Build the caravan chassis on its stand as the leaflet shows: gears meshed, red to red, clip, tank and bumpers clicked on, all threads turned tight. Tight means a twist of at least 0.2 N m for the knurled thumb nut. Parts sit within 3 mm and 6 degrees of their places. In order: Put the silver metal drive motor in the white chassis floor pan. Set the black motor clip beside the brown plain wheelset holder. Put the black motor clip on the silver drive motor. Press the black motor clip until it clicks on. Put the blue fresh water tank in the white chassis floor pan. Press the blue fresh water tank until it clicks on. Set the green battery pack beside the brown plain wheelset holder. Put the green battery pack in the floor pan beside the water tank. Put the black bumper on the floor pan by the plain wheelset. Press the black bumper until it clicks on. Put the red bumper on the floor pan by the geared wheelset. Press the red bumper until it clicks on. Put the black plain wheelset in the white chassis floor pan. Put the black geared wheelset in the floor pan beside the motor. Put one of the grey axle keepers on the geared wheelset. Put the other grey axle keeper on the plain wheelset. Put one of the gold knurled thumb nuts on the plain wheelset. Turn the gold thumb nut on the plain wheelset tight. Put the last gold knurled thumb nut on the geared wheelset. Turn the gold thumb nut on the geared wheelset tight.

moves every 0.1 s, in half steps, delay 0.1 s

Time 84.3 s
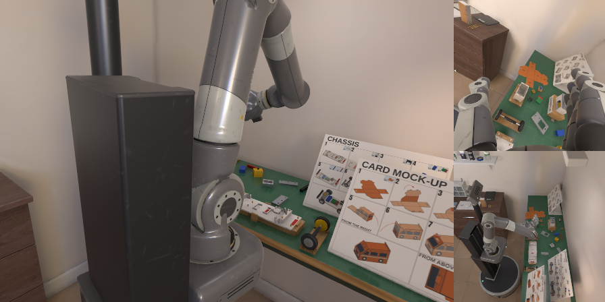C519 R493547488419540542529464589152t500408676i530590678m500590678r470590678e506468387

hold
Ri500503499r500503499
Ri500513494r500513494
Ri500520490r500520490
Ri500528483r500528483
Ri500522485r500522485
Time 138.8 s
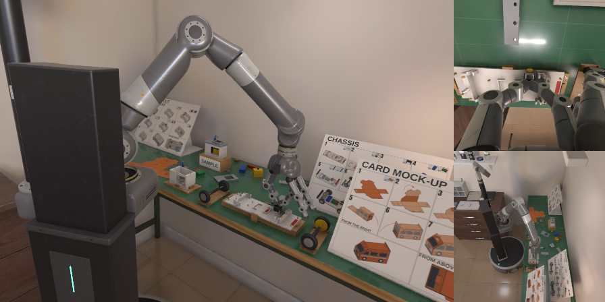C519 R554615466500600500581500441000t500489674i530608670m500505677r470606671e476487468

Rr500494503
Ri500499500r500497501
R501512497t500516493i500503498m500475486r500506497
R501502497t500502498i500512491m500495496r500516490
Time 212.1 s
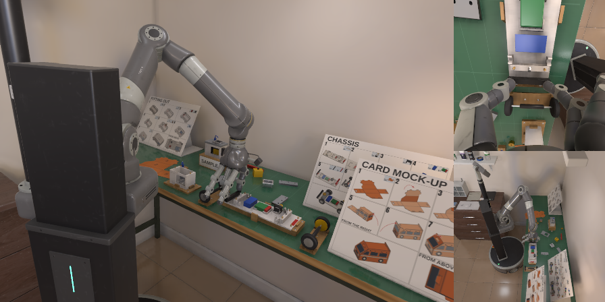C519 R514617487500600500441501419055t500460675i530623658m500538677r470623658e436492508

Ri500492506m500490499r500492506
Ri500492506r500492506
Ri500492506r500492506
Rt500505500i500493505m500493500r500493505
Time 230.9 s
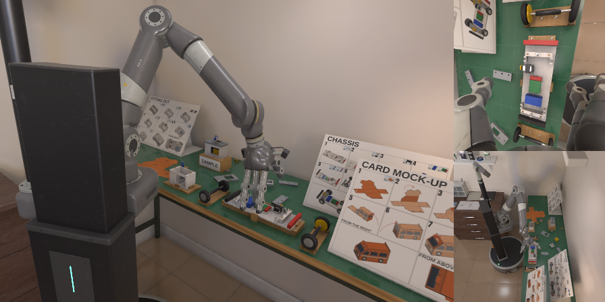C519 R539602467539591513448533421150t500413676i530624657m500586678r470625657e438476483

R430500547501500508500e443470447
R428500552499500515500e449486479
R425500555496498523500e453502516
R420504559491498527500e448520555
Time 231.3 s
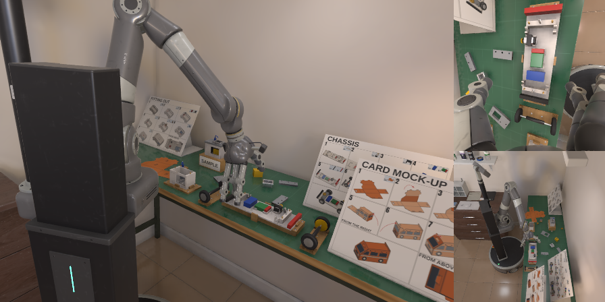C519 R523602478532594514446530422150t500413675i530624657m500586678r470625657e425473477

R411506565489500532500
R408510568485500534500
R412518566482500535500
R433528550486500529500
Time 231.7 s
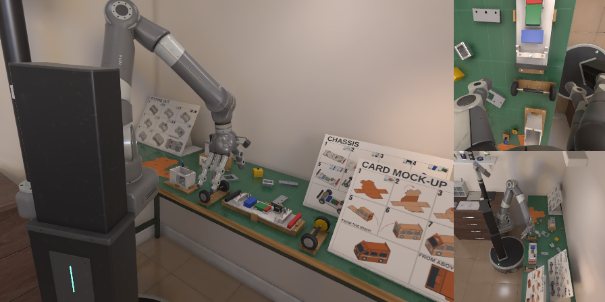C519 R503604492510599504441509420150t500413675i530624657m500586678r470625657e414481494

R465538525493500516500
R488532507498500507500
hold
hold
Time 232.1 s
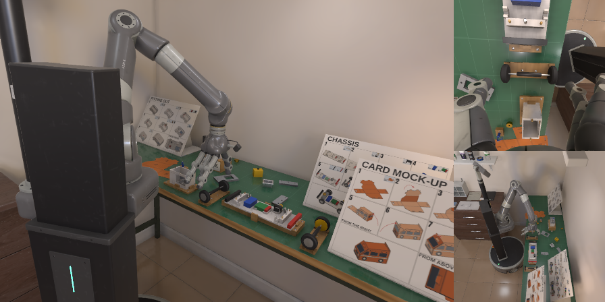C519 R496610497500600499441499420150t500413675i530624657m500586678r470625657e415484499

hold
hold
hold
R502522499
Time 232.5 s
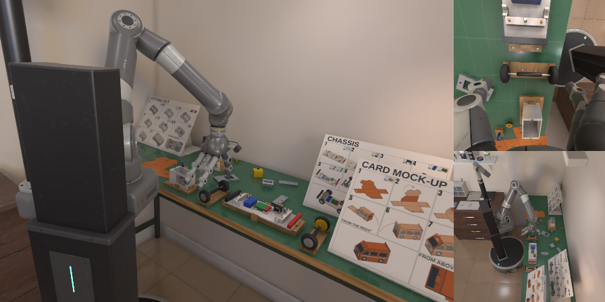C519 R496610497500600499441499419150t500413675i530624657m500586678r470625657e415484499

R505542496500498500500
R503546497
R501538497
R500528500
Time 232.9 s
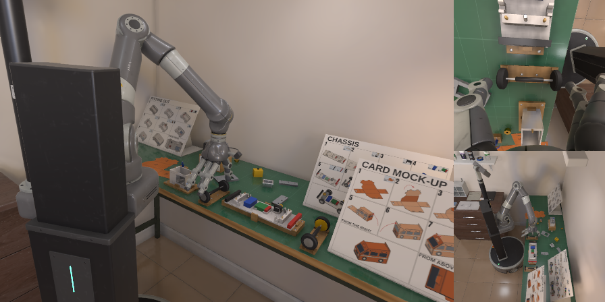C519 R496619496499600499441499419150t500413675i530624657m500586678r470625657e421488504

R500518500e514502503
R500508500e507498497
hold
hold
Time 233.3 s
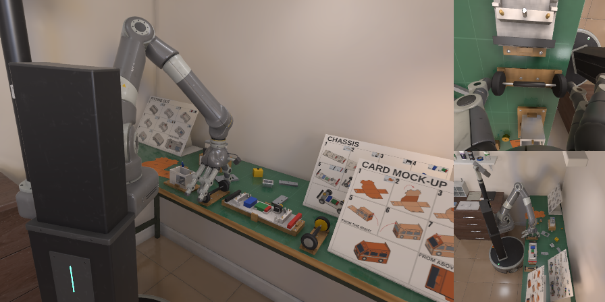C519 R496622496500600499441499419150t500413675i530624657m500586678r470625657e423488504

hold
Rt500505500m500495500
Rt500506500m500494500
Rm500495500
Rt500503500m500495500
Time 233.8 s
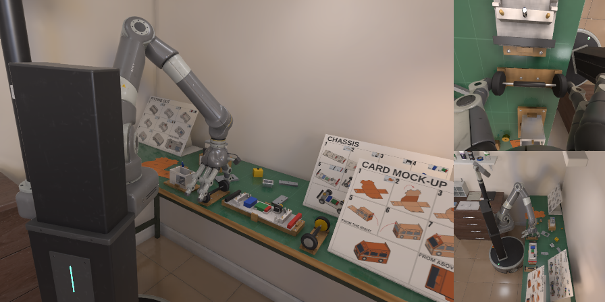C519 R496622496500600499441499419139t500418675i530624657m500580678r470625657e422488504

Rt500502500m500495500
Rt500503500
Rm500499500
Rt500508503i500497503m500484503r500497503
Rt500518504i500493506m500468503r500493506
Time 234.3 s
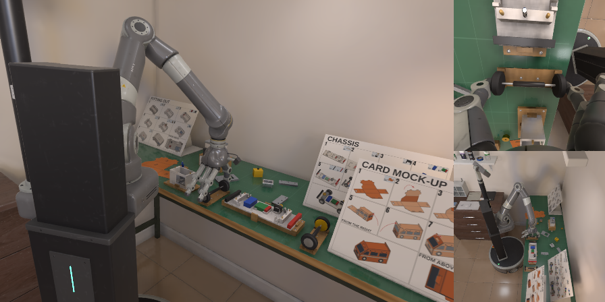C519 R496622496500600499441499419134t500420675i530624657m500577678r470625657e423488504

Rt500520504m500465502r500493506
R500500500t500518503i500492506m500471502r500492506
R500494500t500517503i500492506m500472502r500492506
R500486500t500515503i500492506m500475502r500492506
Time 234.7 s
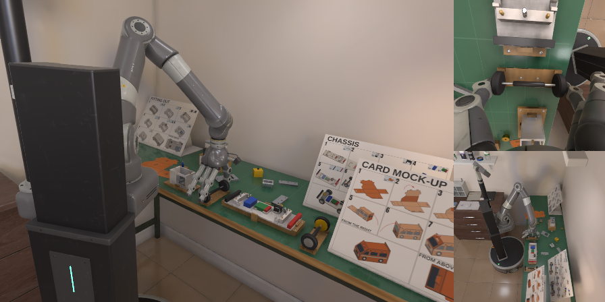C519 R496622496500600499441499419130t500421676i530616664m500575679r470616664e422488504

R500476500t500513502i500492505m500477502r500492505
R500468500t500512502i500492505m500479502r500492505
R500464500t500511502i500492505m500480502r500492505
R500464500t500510502i500492505m500482502r500492505
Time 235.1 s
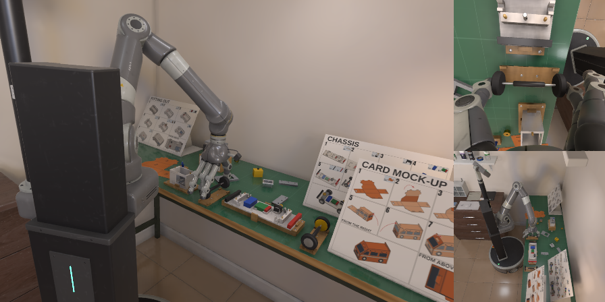C519 R496616496500600499441499419131t500421676i530606671m500575678r470606671e419485500

R500478500t500509502m500484502
Rt500508502r500497501
Ri500499500m500485502r500499500
Rt500511502m500480502r500499500
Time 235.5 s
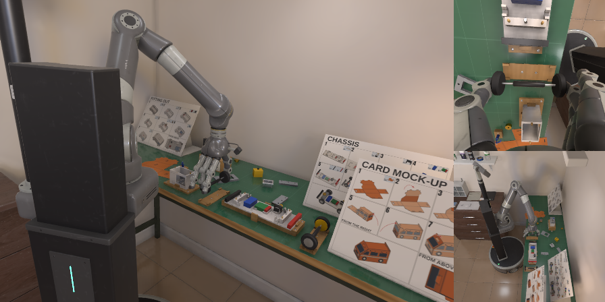C519 R496612496500600499441499419131t500420676i530600675m500575678r470599675e417484499

R500496500t500518503m500471502r500497501
R502478499t500521503i500498501m500467501
R510464494i500497501m500467501r500497501
R538468477502500499500r500498501
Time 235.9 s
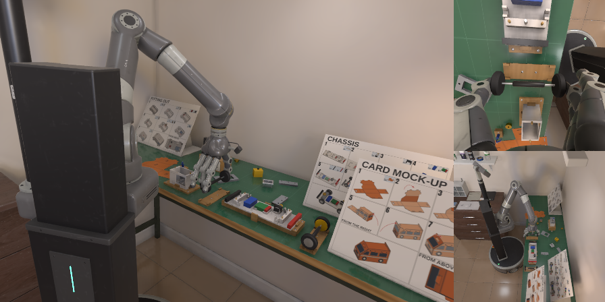C519 R497609496500600499441499419130t500421676i530598675m500574678r470596676e416483497

R568480460t500520503i500497501m500468502
R584492452501502497500t500519503m500469502
R585502449t500518503m500471502
R577516455498500501500
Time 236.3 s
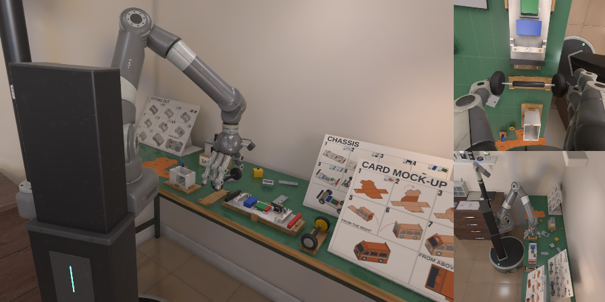C519 R512605487501600500441501419130t500421676i530595676m500574678r470595676e431483497

R570528460497500503500
R544536474
R513534490
R499520498
